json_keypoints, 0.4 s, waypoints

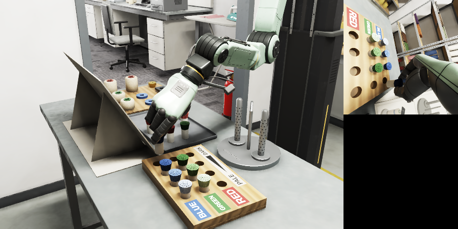R 709 106 110, 23 -43 -87, 90 44 2, 12, tips 19 34 148, 21 77 150, 8 54 76, -13 52 68. Camera 1148 751 504, -55 -74 -40, -79 61 -2
{"arm": {"points": [682.2, 157.7, 214.4, 695.0, 98.7, 109.4, 723.9, 112.8, 109.9], "thumb": [19.4, 34.3, 148.4], "index": [21.0, 77.3, 150.0], "middle": [8.1, 53.8, 75.6], "ring": [-13.5, 51.9, 67.7]}}

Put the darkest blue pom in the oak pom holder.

{"arm": {"points": [693.8, 164.0, 195.7, 713.2, 108.5, 90.6, 731.1, 117.5, 91.1], "thumb": [20.3, 45.0, 146.1], "index": [22.5, 66.4, 147.0], "middle": [8.0, 53.6, 75.7], "ring": [-13.5, 51.2, 67.9]}}
